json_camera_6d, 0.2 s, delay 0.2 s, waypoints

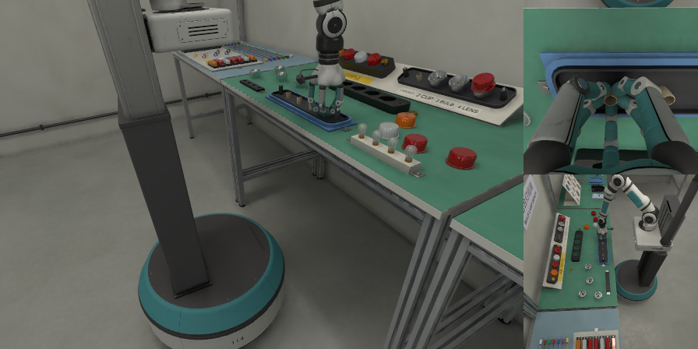R 206 -203 937, 6 85 53, 46 -50 74, 11, tips 0 -14 145, 14 -3 144, 8 11 144, -7 11 144, -13 -5 144. Base. Camera 1167, -6 -84 -53
{"arm": {"position": [0.206, -0.203, 0.937], "rotation": [-0.886, -0.201, 0.417, 0.459, -0.495, 0.737], "gripper": 0.011, "thumb": [0.000, -0.014, 0.145], "index": [0.014, -0.003, 0.144], "middle": [0.008, 0.011, 0.144], "ring": [-0.007, 0.011, 0.144], "little": [-0.013, -0.005, 0.144]}, "base": [0.000, 0.000, 0.000]}

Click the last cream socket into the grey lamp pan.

{"arm": {"position": [0.205, -0.195, 0.942], "rotation": [-0.887, -0.205, 0.415, 0.459, -0.499, 0.735], "gripper": 0.000, "thumb": [0.000, -0.012, 0.143], "index": [0.010, -0.002, 0.142], "middle": [0.006, 0.007, 0.142], "ring": [-0.004, 0.008, 0.142], "little": [-0.008, -0.003, 0.142]}, "base": [0.000, 0.000, 0.000]}
